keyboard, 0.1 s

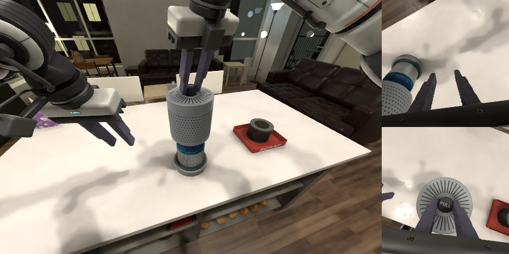R -1 133 353, -18 93 32, 87 0 49, 35. L -199 255 262, 4 95 31, -100 4 0, 44. Base. Head -5 38. Camera 475, 0 62 79, 100 0 0

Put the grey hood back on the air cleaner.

R> f5 x10
